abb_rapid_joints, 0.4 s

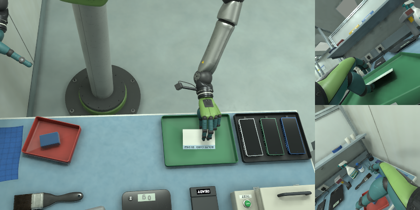R joints 38 26 -29 135 15 -91 111, 532 -88 1163, 54 71 -45, 77 -63 -7, 96, tips 15 -12 123, 21 106 124, 4 106 125, -13 107 122, -28 104 102. L joints 6 80 -48 95 -65 -42 148, 526 538 889, 71 14 -69, -68 -12 -72, 37, tips 15 -20 125, 24 -73 126, 6 -73 126, -10 -40 66, -22 -39 60. Camera 908 292 1878, -44 5 -90, -10 99 10
T_ROB_R: MoveAbsJ [37.6,26.3,-29.2,135.1,14.6,-90.5,111.1], vmax, fine, tool0;
T_ROB_R: g_MoveTo 96.0;
T_ROB_R: Set_thumb [14.9,-12.0,123.1];
T_ROB_R: Set_index [21.1,105.6,124.2];
T_ROB_R: Set_middle [3.9,106.3,125.3];
T_ROB_R: Set_ring [-12.6,106.7,121.6];
T_ROB_R: Set_little [-28.1,104.4,102.2];
T_ROB_L: MoveAbsJ [5.7,79.8,-48.2,95.2,-64.6,-41.6,147.9], vmax, fine, tool0;
T_ROB_L: g_MoveTo 37.5;
T_ROB_L: Set_thumb [15.2,-20.4,124.6];
T_ROB_L: Set_index [24.0,-72.9,125.7];
T_ROB_L: Set_middle [6.3,-72.8,125.5];
T_ROB_L: Set_ring [-10.0,-40.1,66.1];
T_ROB_L: Set_little [-21.5,-39.2,59.5];

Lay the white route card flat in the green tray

T_ROB_L: MoveAbsJ [6.3,83.4,-48.3,98.6,-54.4,-36.0,141.4], vmax, fine, tool0;
T_ROB_L: g_MoveTo 37.7;
T_ROB_L: Set_thumb [15.4,-20.5,124.6];
T_ROB_L: Set_index [23.9,-72.9,125.6];
T_ROB_L: Set_middle [6.2,-73.7,125.9];
T_ROB_L: Set_ring [-10.2,-40.1,65.5];
T_ROB_L: Set_little [-21.2,-38.9,59.4];
